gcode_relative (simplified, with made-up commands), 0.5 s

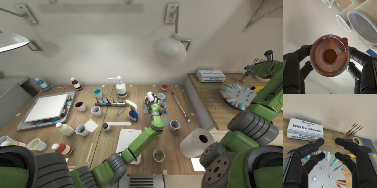R 625 -702 422, 79 -36 -50, -10 -88 47, 22, tips 18 -19 146, 18 19 146, -18 19 146, -18 -19 146. L 605 -85 161, 100 7 -4, -7 70 -71, 44, tips 18 30 146, 18 -29 146, -18 -27 146, -18 28 146. Base. Head 0 48. Camera 112 -3 755, 67 0 -74, 0 -100 0

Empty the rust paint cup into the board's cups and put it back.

T1 G91 G1 X0.0 Y0.0 Z0.0 A0.0 B0.0 C0.0 S21.5
T2 G91 G1 X0.0 Y0.0 Z0.0 A0.0 B0.0 C0.0 S28.8
